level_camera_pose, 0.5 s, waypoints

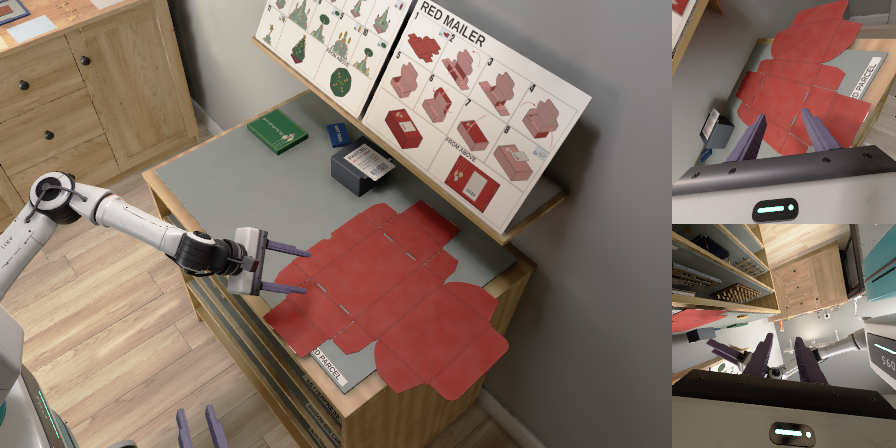R -256 1049 408, -39 23 89, -88 -37 -30, 40. L -80 1059 725, 70 66 27, -12 49 -86, 67. Base. Camera 1190, 0 78 63, 100 1 0
R436762352461523589412463470040 L480765431570566527488549414067 B500500500

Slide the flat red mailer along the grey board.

R446773365484518597434425502040 L490771435561570538533521408067
